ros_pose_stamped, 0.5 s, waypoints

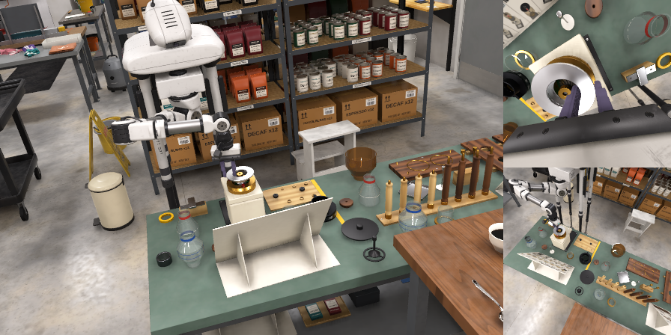R 550 111 248, -1 0 -100, -26 -97 1, 27. Base. Camera 2107 -46 1117, -87 14 -48, 22 97 -12
pose: {position: {x: 0.5503, y: 0.1108, z: 0.2482}, orientation: {x: 0.991, y: -0.131, z: -0.005, w: 0.002}}
gripper: {position: 0.0275}
base: {forward: 0.0000, left: 0.0000, turn_left: 0.000}

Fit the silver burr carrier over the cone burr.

pose: {position: {x: 0.5494, y: 0.1111, z: 0.2298}, orientation: {x: 0.991, y: -0.131, z: -0.005, w: 0.001}}
gripper: {position: 0.0014}
base: {forward: -0.0003, left: 0.0002, turn_left: 0.000}
